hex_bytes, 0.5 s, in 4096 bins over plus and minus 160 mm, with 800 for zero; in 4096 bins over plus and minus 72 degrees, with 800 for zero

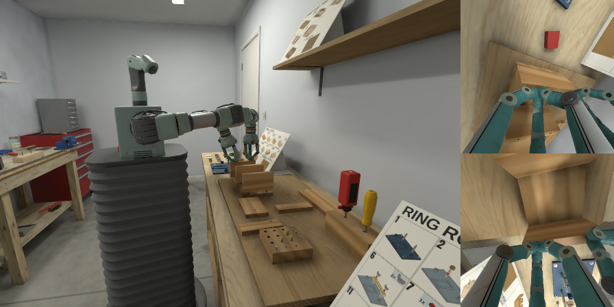R 117 320 1255, 2 100 1, -89 1 46, 0, tips 0 -5 144, 5 3 144, -5 2 144. L 25 320 1231, 33 94 8, 42 -22 88, 0, tips 0 7 146, 3 -2 144, -7 -2 147. Base. Camera 462, 0 22 97, 100 1 0

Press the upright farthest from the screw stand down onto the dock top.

87375C6078137E78029188008008008008008008008008007147E760A7F37F0802CC18007DA7E77CD8197CE83581B7CC800800800
